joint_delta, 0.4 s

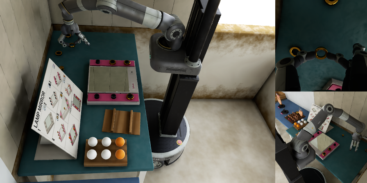R joints -14 64 -49 82 32 68 88, 675 -177 883, -1 -2 -100, -88 -47 2, 32, tips 0 -29 158, 30 107 171, 0 27 160, -30 108 170. Torso joints 812. Base. Camera 332 1178 1923, -8 -68 -73, -99 0 11

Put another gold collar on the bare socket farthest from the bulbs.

R380415486677482420447485t500503499i500493504m500494498r500500500 B500500500
